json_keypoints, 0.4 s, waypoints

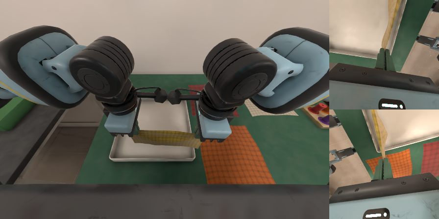R 343 -100 178, 0 0 -100, 100 -4 0, 2. L 356 91 176, 0 0 -100, -100 4 0, 2. Base. Head 0 52. Camera 198 1 479, 62 0 -79, 0 -100 0
{"right": {"points": [342.6, -100.7, 297.8, 331.9, -100.0, 177.7, 353.7, -100.9, 177.8]}, "left": {"points": [355.4, 91.4, 296.0, 344.8, 91.7, 176.0, 366.7, 90.8, 176.1]}, "base": [0.0, 0.0, 0.000], "head": [0.001, 0.906]}

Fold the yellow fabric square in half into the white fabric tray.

{"right": {"points": [342.5, -101.5, 297.7, 332.5, -100.8, 177.7, 353.1, -101.6, 177.7]}, "left": {"points": [355.4, 90.6, 296.1, 345.8, 91.0, 176.1, 365.8, 90.2, 176.1]}, "base": [0.0, 32.9, 0.000]}
